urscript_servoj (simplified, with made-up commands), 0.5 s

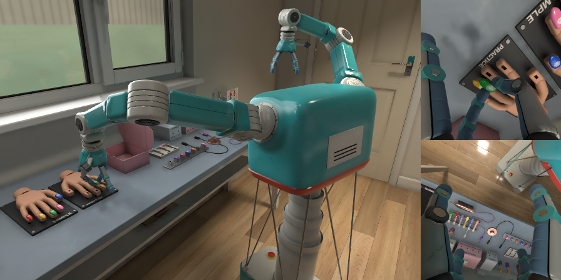R joints 126 68 -68 109 133 -106 -12, 329 -186 372, 0 0 -100, 0 100 0, 126, tips 0 -73 123, 72 0 123, 0 72 123, -72 0 123. L joints 62 114 -82 92 110 -59 -81, 351 665 73, 13 5 -99, -33 94 0, 9, tips 0 11 124, 89 0 114, 0 -12 124, -84 0 118. Torso joints 302. Base. Camera -557 834 560, 76 -53 -37, -57 -82 0
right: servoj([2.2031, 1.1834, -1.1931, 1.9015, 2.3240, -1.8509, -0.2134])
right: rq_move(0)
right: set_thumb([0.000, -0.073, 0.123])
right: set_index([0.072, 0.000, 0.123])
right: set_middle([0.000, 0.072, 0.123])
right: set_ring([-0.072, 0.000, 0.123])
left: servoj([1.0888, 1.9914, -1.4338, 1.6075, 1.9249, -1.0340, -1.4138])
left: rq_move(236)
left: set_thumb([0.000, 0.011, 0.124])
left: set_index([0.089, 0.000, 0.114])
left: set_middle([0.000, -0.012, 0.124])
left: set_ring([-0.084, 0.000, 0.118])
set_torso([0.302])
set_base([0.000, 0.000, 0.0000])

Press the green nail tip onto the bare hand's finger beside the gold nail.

left: servoj([1.0771, 1.9816, -1.4432, 1.6067, 1.9228, -1.0109, -1.4116])
left: rq_move(255)
left: set_thumb([0.000, 0.005, 0.121])
left: set_index([0.090, 0.000, 0.114])
left: set_middle([0.000, -0.004, 0.120])
left: set_ring([-0.083, 0.000, 0.118])
